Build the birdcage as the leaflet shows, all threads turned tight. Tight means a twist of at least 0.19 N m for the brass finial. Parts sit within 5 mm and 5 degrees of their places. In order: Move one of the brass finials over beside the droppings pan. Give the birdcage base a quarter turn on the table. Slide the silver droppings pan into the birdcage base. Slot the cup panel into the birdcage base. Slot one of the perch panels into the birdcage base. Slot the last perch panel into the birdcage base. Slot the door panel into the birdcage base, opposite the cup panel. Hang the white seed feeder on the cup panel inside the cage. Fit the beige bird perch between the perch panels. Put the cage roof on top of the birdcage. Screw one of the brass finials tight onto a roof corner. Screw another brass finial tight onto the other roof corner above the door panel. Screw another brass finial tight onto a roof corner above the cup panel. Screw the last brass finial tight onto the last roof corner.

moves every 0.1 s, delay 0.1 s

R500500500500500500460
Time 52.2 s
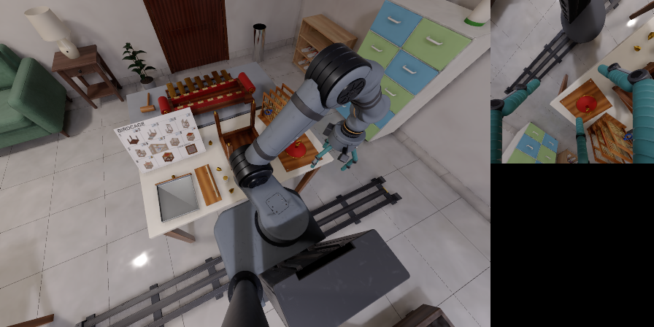C560 R587661342500600500408500460128e543553325

R496500503500503500460
R489500507500508500460
R476500514500517500460
R462499522500526500460
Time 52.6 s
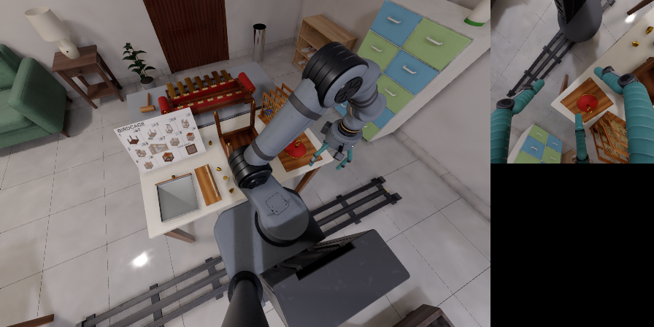C560 R584661344500600500405500468109e541553325

R452499528499532500460
R448499531499536500460
R447499532500538500460
R448499532500538500468
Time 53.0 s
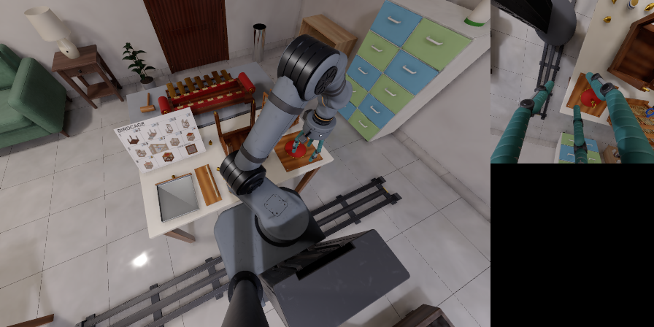C560 R564661357501600499401501516073e529551328

R447499532500538501500
R447500532501538501500
R447500532501538500500
R447499531500538500500
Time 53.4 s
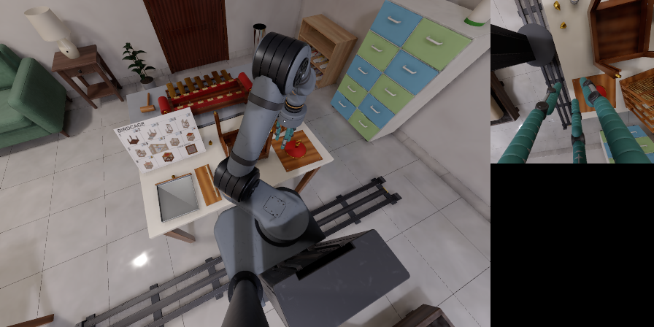C560 R541661371500600499425501567046e517551332

R447499532501538500500
R448500532501538500500
R448499531501538501500
R448499531501537501500
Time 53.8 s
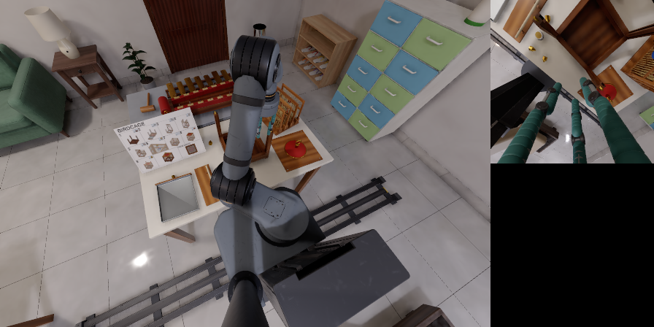C560 R519660385501600499473501596046e505554338

R447500532501538500500
R448500532501538500500
R448500532501538500500
R448499532501538501500e475524520
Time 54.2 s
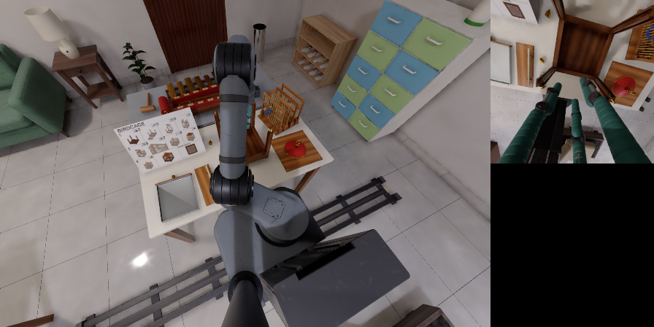C560 R496660398500600499528501596046e494560345

R449499532501537500500
R451500530501535500500
R461500524501528500500
R476500517501519501500
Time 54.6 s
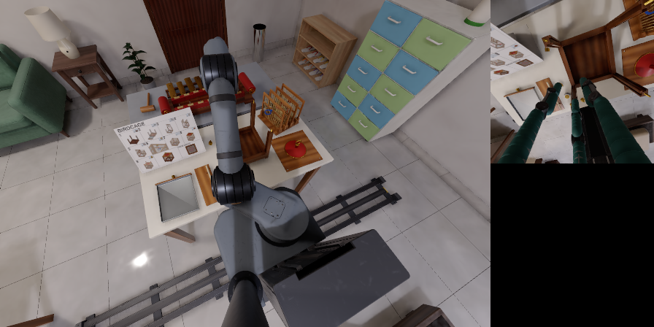C560 R474660411501600499573500568046e483571355

R488499510501511501500
hold
hold
hold
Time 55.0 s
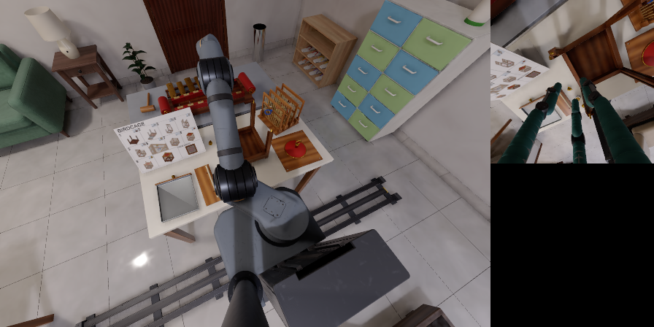C560 R469659415500600499582500558046e480575359

R500500500
B500505500
B500518500
B500534500
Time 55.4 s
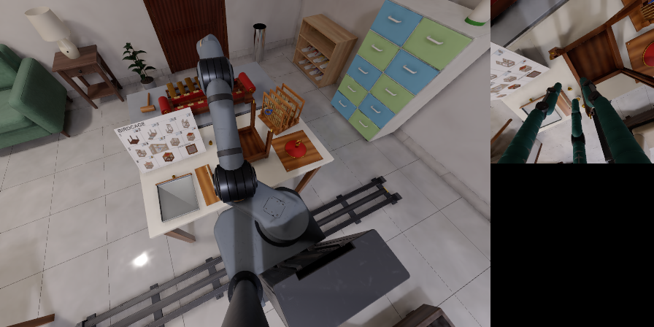C560 R469659415500600499581501558046e480575358

B500545499
B500547499
B500540500
B500525500
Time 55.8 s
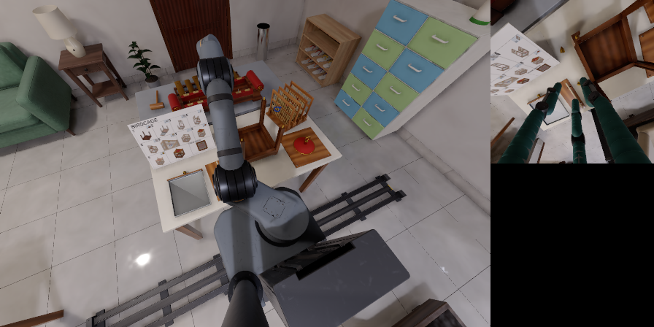C560 R469659415500600500581500558046e483575360

hold
hold
hold
hold
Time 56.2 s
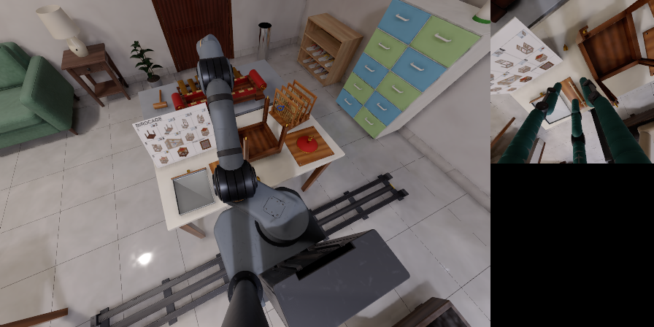C560 R469659415500600500581500558046e479575358

hold
hold
hold
hold
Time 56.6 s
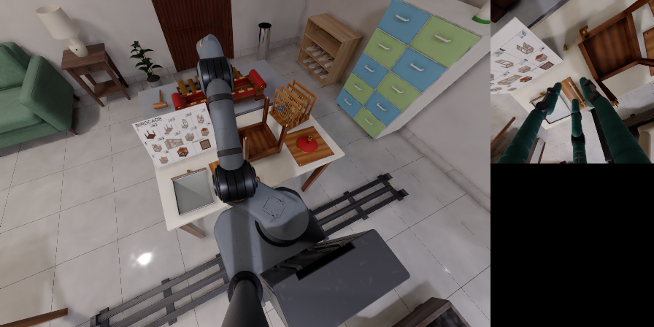C560 R469659415500600500581500558046e480575358

hold
hold
R500501500
R500504500e500504500
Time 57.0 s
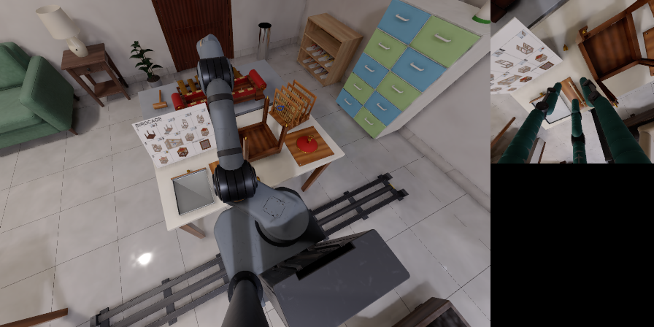C560 R469659415500600500581500558046e480575358

R500510500e500510500
R500516500e500517500
R500522500e500521500
R500526500e500523500
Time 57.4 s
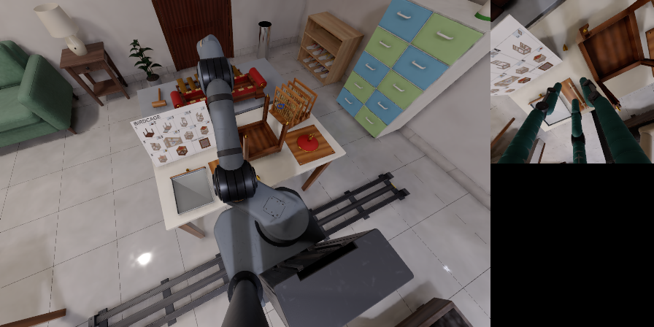C560 R469660415500600500581500558046e480574359

R500527500e500524500
R500525500e500524500
R500522500e500522500
R500520500e500521500
